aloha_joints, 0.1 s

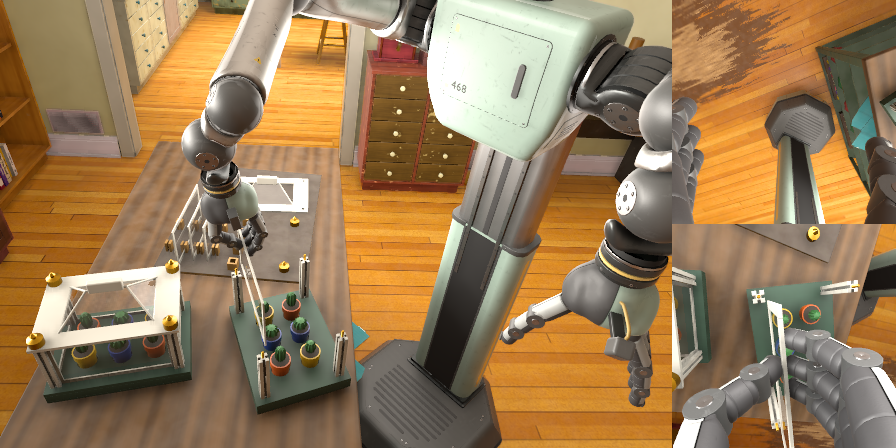R joints 108 7 -130 67 -76 40 -16, 585 -146 277, -24 -9 -97, -91 38 19, 0, tips 0 -9 144, 23 7 146, 0 7 146, -23 6 146. L joints 145 60 -140 116 -80 22 -110, 448 384 377, -1 0 -100, 40 -92 0, 126, tips 0 76 145, 23 -74 147, 0 -74 147, -23 -74 147. Torso joints 924. Base. Camera 931 440 847, -56 -56 -61, -74 67 6
[2.526, 1.055, -2.444, 2.026, -1.396, 0.377, -1.919, 1.00, 0.000, 0.076, 0.145, 0.023, -0.074, 0.147, 0.000, -0.074, 0.147, -0.023, -0.074, 0.147, 1.890, 0.129, -2.277, 1.162, -1.323, 0.692, -0.284, 0.00, 0.000, -0.009, 0.144, 0.023, 0.007, 0.146, 0.000, 0.007, 0.146, -0.023, 0.006, 0.146, 0.924, 0.000, 0.000, 0.000]

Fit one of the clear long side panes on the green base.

[2.526, 1.055, -2.444, 2.026, -1.396, 0.377, -1.919, 1.00, 0.000, 0.076, 0.145, 0.023, -0.074, 0.147, 0.000, -0.074, 0.147, -0.023, -0.074, 0.147, 1.877, 0.133, -2.273, 1.163, -1.312, 0.678, -0.275, 0.00, 0.000, 0.009, 0.135, 0.023, -0.002, 0.142, 0.000, -0.001, 0.142, -0.023, -0.004, 0.142, 0.924, 0.000, 0.000, 0.000]
